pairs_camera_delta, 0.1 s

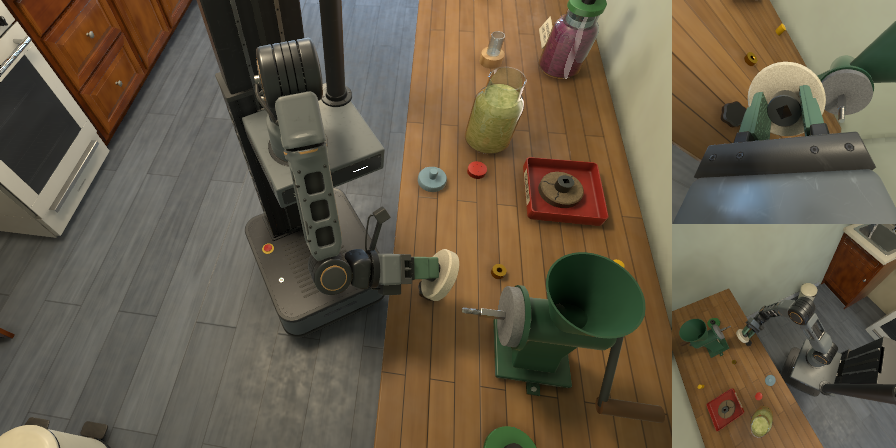R 171 82 817, 97 0 23, 23 -6 -97, 37. Base. Camera 890, -5 -54 -84

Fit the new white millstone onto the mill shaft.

position x=-10 y=+19 z=-23 rotation rx=-4.2 ry=+6.1 rz=-6.6 grip=-10 | base forward=+0 left=+0 turn_left=+0.0
